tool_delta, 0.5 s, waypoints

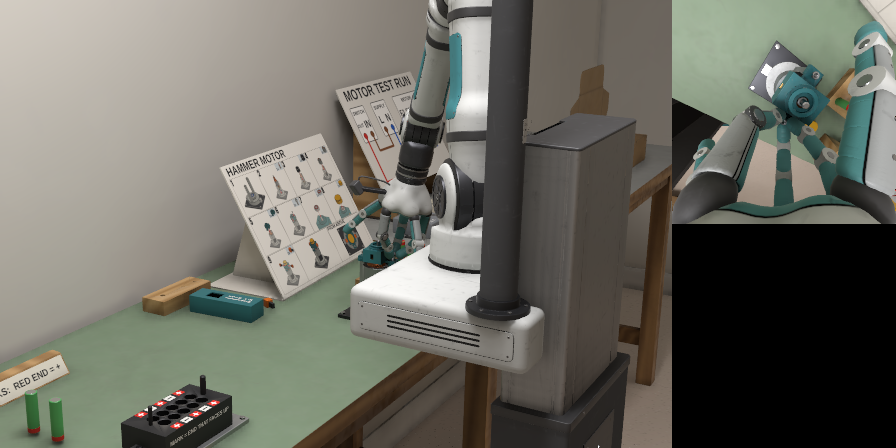R 115 608 1938, -18 98 11, 75 7 66, 6, tips 0 -10 147, 102 -33 138, 6 9 147, -7 9 147, -101 -33 138. Base. Camera 1594, 0 27 96, 100 0 0

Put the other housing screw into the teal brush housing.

R500500503500500500494t500503498i500500500m498499499r501499499l500500500 B500500500
